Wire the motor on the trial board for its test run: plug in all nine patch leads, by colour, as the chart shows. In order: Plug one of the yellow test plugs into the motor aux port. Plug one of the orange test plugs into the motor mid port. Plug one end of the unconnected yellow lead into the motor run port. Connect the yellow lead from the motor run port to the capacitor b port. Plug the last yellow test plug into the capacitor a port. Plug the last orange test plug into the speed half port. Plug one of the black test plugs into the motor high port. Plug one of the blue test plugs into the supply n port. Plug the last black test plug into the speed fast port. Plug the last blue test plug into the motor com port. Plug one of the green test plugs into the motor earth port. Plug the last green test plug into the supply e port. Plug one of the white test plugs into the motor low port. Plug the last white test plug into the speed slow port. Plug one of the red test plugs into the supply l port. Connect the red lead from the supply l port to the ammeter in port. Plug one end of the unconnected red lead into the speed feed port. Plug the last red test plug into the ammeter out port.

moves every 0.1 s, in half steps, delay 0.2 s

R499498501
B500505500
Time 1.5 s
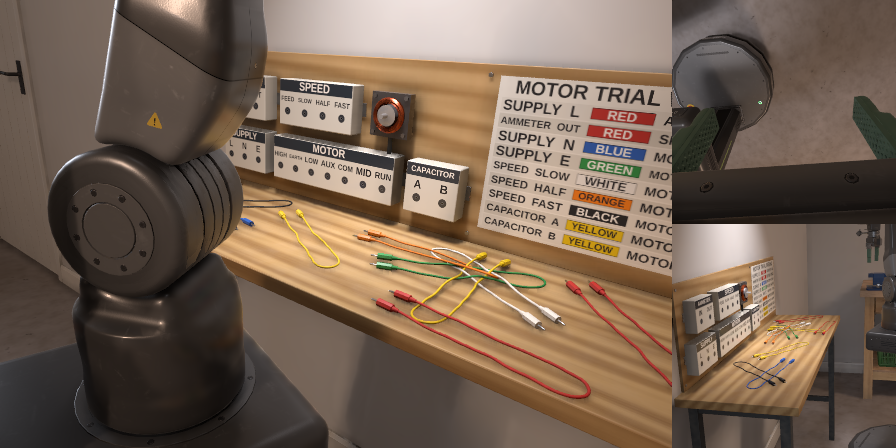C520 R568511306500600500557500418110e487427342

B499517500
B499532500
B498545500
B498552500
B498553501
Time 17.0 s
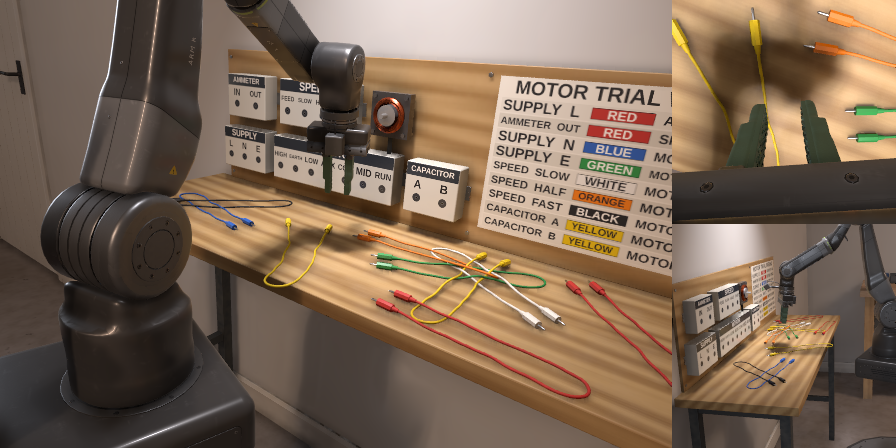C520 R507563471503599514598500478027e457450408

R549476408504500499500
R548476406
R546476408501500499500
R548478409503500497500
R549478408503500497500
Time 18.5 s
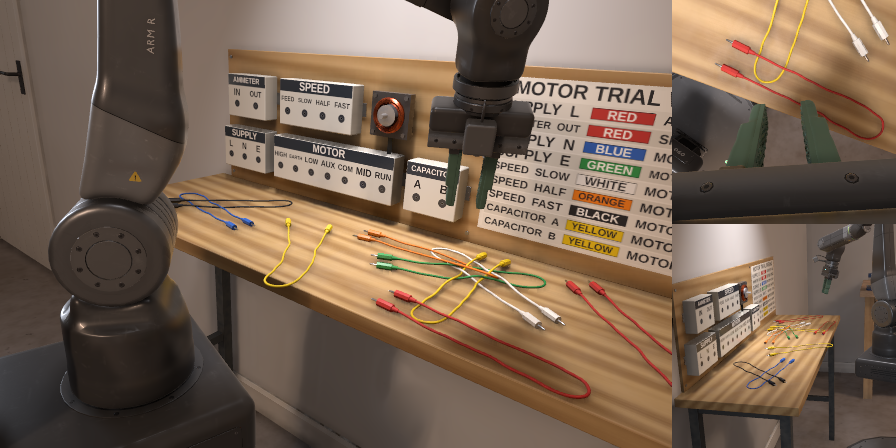C520 R546543395506597525598500479027e458445380

R505496490500500500500
hold
hold
hold
hold
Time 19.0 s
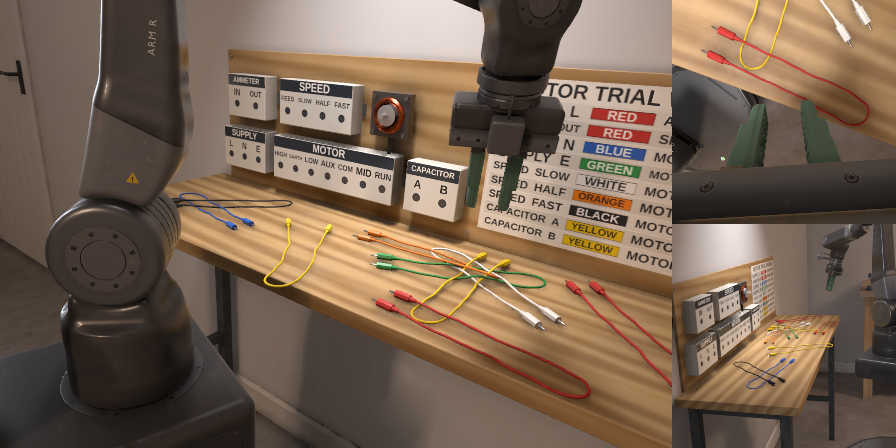C520 R549541389506596526598500478027e461446379

R499500501
hold
R499500501
R499500501
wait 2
R480506526503498500497
R463514555504496499500
R448518574504494499500
R439520584507492499500
R437520589510492499500
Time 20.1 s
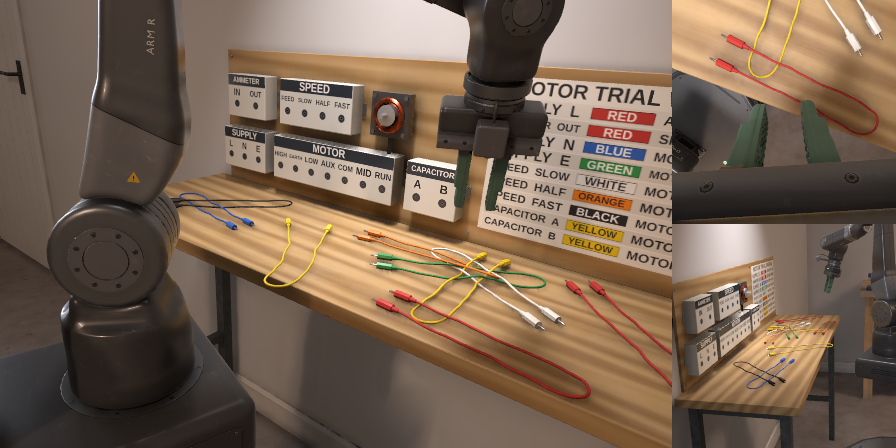C520 R546543395506596527598500480027e459445380

R437518589510492499500
R437518589510492499500
R437518589508492500500
R437518589508492500500
R435520590510492499500
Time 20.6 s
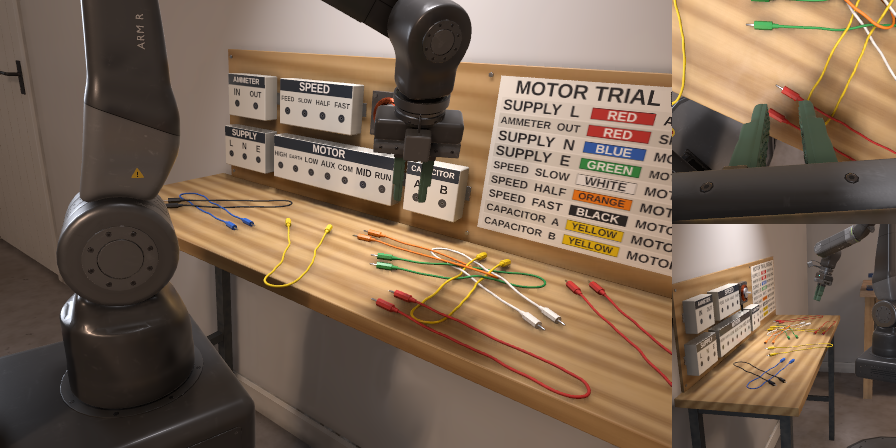C520 R529549419505594534599500487024e449444380

R437520589510492499500
R437518589508494500500
R437518589508494500500
R437518589508492500500
R437518589508492500500
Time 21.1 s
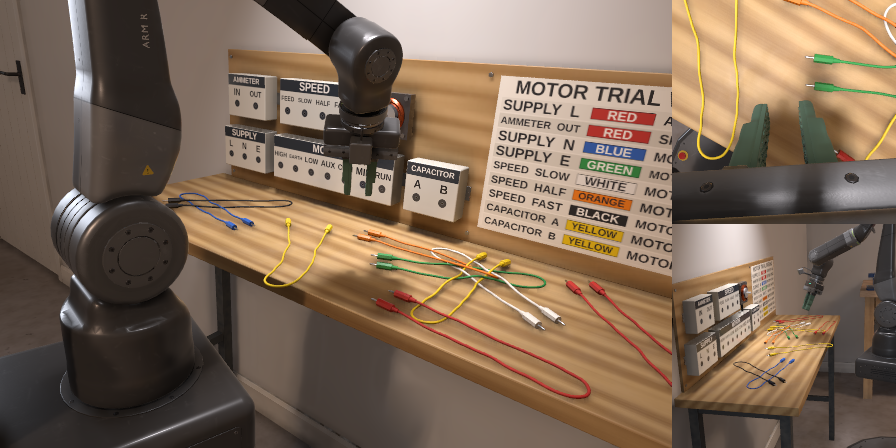C520 R511554444503591541600500494024e447444381

R438518590510492499500
R437520589511492501500
R437520589510492502500
R440526589508492500500
R446536586508492500500
